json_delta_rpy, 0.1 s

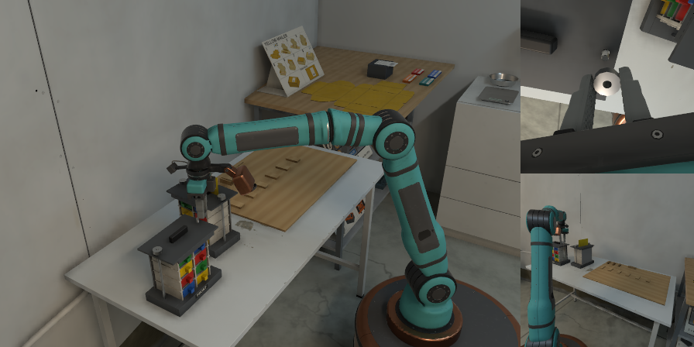R 781 221 237, 0 0 -100, 8 -100 0, 26. Base. Camera 349 1400 1045, 18 -86 -48, -98 -20 -2

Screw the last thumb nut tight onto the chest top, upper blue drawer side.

{"arm": {"grip": 0.14}}
